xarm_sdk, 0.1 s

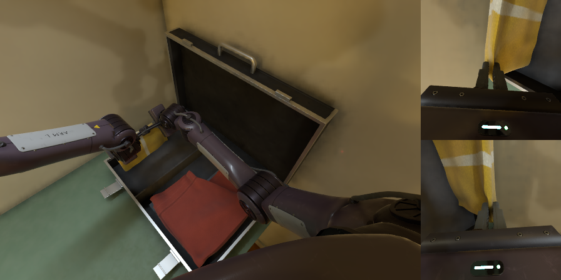R 728 -14 145, 64 29 -71, 65 29 71, 7. L 659 140 145, 65 28 -71, -64 -29 -71, 8. Base. Head -20 52. Camera 129 -26 760, 57 -21 -79, -34 -94 0
right.set_servo_cartesian([728.0, -13.7, 144.5, 135.2, -0.1, 114.3])
right.set_gripper_position(57)
left.set_servo_cartesian([659.3, 140.2, 145.2, -135.1, -0.4, -65.9])
left.set_gripper_position(58)
base.move(0.0, 0.0, 0.0)
head.move(-20.1, 52.0)

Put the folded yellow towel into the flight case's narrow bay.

right.set_servo_cartesian([721.4, -16.4, 128.2, 134.9, 0.0, 114.3])
right.set_gripper_position(31)
left.set_servo_cartesian([651.6, 137.8, 128.2, -134.8, -0.4, -65.8])
left.set_gripper_position(38)
